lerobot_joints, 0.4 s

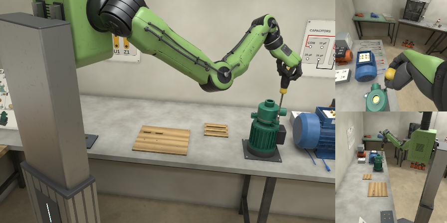R joints 39 35 81 -98 85, 604 -498 384, 39 6 -92, -6 -99 -9, 26, tips 15 25 124, 23 66 125, 7 66 124, -10 41 57. Torso joints 924. Base. Camera -530 -760 767, 72 52 -46, 60 -80 2
{"j1.pos": 39.2, "j2.pos": 34.8, "j3.pos": 81.0, "j4.pos": -97.7, "j5.pos": 84.8, "grip.pos": 27, "thumb_x.pos": 14.5, "thumb_y.pos": 25.0, "thumb_z.pos": 124.2, "index_x.pos": 23.3, "index_y.pos": 65.5, "index_z.pos": 125.2, "middle_x.pos": 6.6, "middle_y.pos": 66.1, "middle_z.pos": 123.7, "ring_x.pos": -9.8, "ring_y.pos": 41.3, "ring_z.pos": 57.2, "t1.pos": 923.5, "forward.pos": 0.0, "left.pos": 0.0, "turn_left.pos": 0.0}

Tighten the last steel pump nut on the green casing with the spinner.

{"j1.pos": 29.3, "j2.pos": 36.9, "j3.pos": 90.6, "j4.pos": -89.2, "j5.pos": 103.1, "grip.pos": 11, "thumb_x.pos": 17.6, "thumb_y.pos": 46.0, "thumb_z.pos": 118.2, "index_x.pos": 22.9, "index_y.pos": 57.1, "index_z.pos": 122.3, "middle_x.pos": 6.1, "middle_y.pos": 58.2, "middle_z.pos": 121.9, "ring_x.pos": -9.8, "ring_y.pos": 43.0, "ring_z.pos": 55.7, "t1.pos": 923.5, "forward.pos": 0.0, "left.pos": 0.0, "turn_left.pos": 0.0}
